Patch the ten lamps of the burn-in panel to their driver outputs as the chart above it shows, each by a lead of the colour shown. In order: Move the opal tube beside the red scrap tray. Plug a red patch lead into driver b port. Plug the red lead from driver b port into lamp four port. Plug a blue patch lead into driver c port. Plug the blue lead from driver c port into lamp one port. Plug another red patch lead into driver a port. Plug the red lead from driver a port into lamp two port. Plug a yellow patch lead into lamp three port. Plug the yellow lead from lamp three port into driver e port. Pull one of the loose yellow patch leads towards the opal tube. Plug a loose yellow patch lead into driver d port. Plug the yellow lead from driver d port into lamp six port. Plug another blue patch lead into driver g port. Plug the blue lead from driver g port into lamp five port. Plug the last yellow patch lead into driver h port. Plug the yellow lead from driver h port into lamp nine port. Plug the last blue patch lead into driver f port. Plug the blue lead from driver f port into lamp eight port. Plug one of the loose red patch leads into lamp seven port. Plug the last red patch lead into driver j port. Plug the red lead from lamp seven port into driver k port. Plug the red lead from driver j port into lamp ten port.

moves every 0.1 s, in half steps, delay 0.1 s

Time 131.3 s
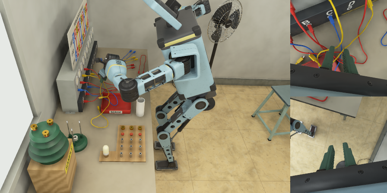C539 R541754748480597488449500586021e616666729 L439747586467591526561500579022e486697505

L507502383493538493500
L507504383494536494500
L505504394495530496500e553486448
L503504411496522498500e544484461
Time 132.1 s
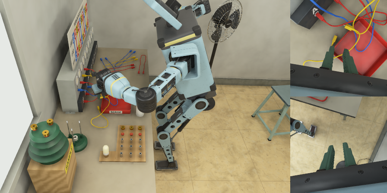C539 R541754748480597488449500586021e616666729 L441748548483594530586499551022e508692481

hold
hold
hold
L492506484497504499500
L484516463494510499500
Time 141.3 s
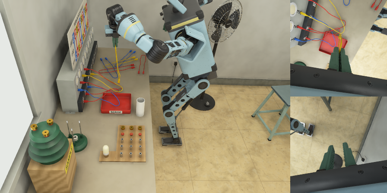C539 R557754808479597488450500587021e631666786 L462680590497599514598500521003e520661543

B492468500
B492471500
B493473500
B494476499
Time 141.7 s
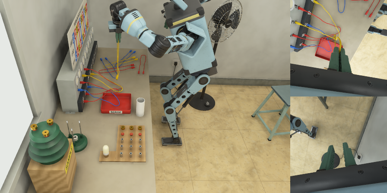C539 R560754821479597488450500587021e635666801 L465681602497599514598500521003e524661557

B495479499
B495482500
B496486500
B497490500
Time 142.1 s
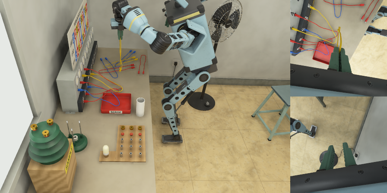C539 R563754831479597488450500587021e638666810 L467681613497599514598500521003e526661567

B498493500
hold
hold
hold
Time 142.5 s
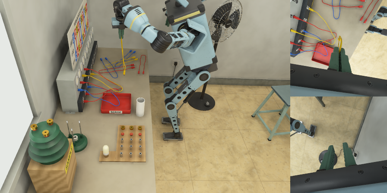C539 R564754834479597488450500587021e639666813 L468680615497599514598500521003e527661570

hold
hold
hold
hold
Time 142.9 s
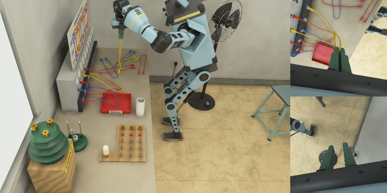C539 R564754833479597488450500587021e639666813 L468681615497599514598500521003e527661570

hold
hold
hold
hold
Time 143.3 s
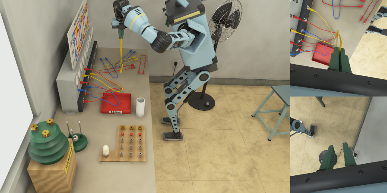C539 R564754833479597488450500587021e639666813 L468681615497599514598500521003e527661570

hold
hold
hold
L506504513500488500500
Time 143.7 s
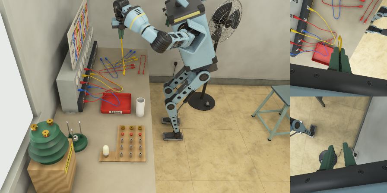C539 R564754833479597488450500587021e639666813 L468681615497599514598500521003e527661570

L510508527500476500500
L514512538500462500500
L516516544500452500500
L516518542500446500500
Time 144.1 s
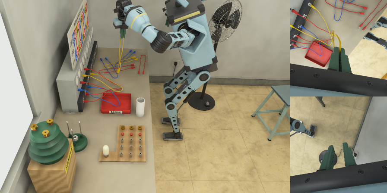C539 R564754833479597488450500587021e639666813 L470682620494599513593500537003e527661570

L517518539500444500500
L518520533500444500500e501492502
L517524527500444500500e503492501
L516528523500444500500e502498499
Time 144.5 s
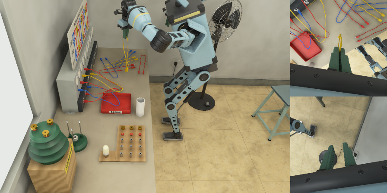C539 R564754833479597488450500587021e639666813 L474687629489599509566501576003e527660570

L517532516500444500500e502500499
L517534508500444500500
L517538501500446500500
L515538493500446500500
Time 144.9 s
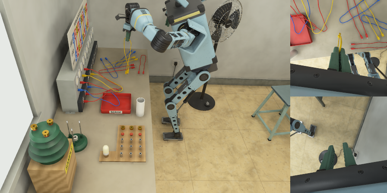C539 R564754834479597488450500587021e639666813 L477693633486599504533500594003e527660570

L514540489500444500500
L514540484500444500500
L512542478500444500500
L512544474500446500500e517510485
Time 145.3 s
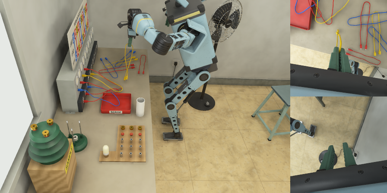C539 R564754834479597488450500587021e639666813 L481703630486599498486500599003e529663568

L514550470500450500500
L518558461500464500500
L521570454500480500500
L525574449500492500500
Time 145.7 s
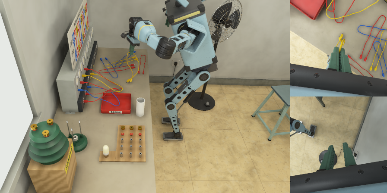C539 R564754834479597488450500587021e639666813 L483714623487599494457500590003e533667564

L526574446
L526572444
L526572444
L528572443
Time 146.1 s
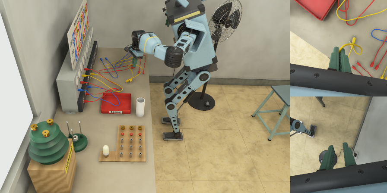C539 R564754834479597488450500587021e639666813 L490732610488599493454500589003e545676557

L529570440
L529568440
L527568441
L527570441
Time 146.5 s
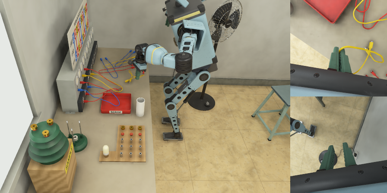C539 R564754833479597488450500587021e639666813 L496748597488599493454500589003e559682552

L527572441
L526574444
L527572448502500499500
L521562459
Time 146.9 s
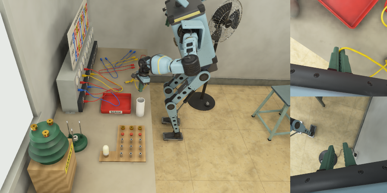C539 R564754833479597488450500587021e639666813 L502764584488599493454501589003e570684551

L516550469
L512534481
L510522494
hold
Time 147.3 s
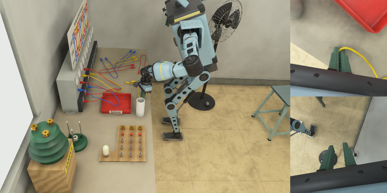C539 R564754833479597488450500587021e639666813 L506774578488599494454500589003e573685550

L500502500
hold
hold
L500500500501498502540
L499500498499498503540
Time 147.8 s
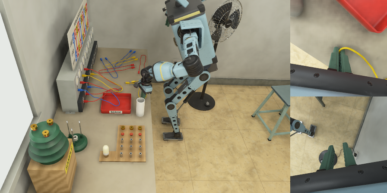C539 R564754834479597488450500587021e639666813 L506774578488599494454500589003e573685550

L499498498498500501532
L500494500
L500480500
L500464500
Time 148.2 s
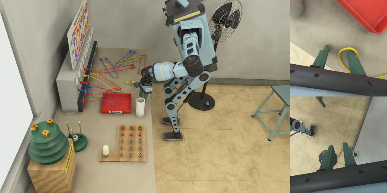C539 R564754833479597488450500587021e639666813 L506774578487599493454500589045e573685550

L500448500e526500500
L500442500e527502502
L500462500
hold
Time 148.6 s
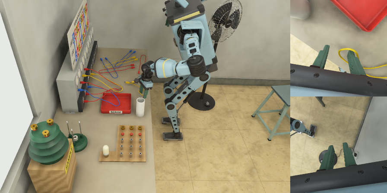C539 R564754834479597488450500587021e639666813 L506764578487599493454500589045e578685550

L500500500
hold
hold
hold
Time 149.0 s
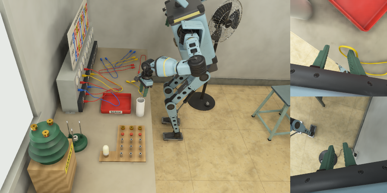C539 R564754833479597488450500587021e639666813 L506762578487599493454500589045e579684550

hold
hold
L499500503500502500477
L494496518500510500500
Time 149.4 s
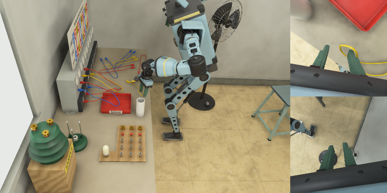C539 R564754834479597488450500587021e639666813 L506762578487599493454500589045e579684550

L491492534501522502500
L486488549499536503500
L482486558499546506500
L482484558499552506500
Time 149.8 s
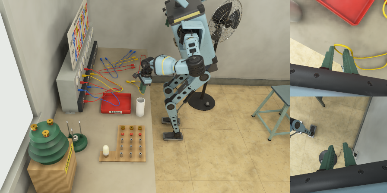C539 R564754833479597488450500587021e639666813 L504760585485599495469500595022e575684550

L483486556500552504500
L486486553500552504500
L485486552501552506500
L485488552503552505500
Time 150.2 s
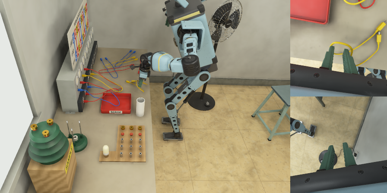C539 R564754833479597488450500587021e639666813 L500757597480598501508500600022e569684551

L487488551503552505500e471494502
L487486551503552505500e470492505
L487486551505552504500e468494506
L488490550504552502500e464494506
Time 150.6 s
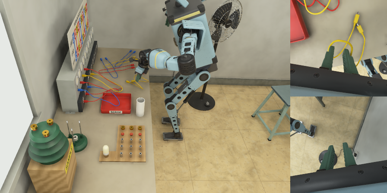C539 R564754833479597488450500587021e639666813 L497754607479597510542500591022e563683551

L488486552505552504500
L487484555505552504500
L486486558505552504500
L487488555504546502500
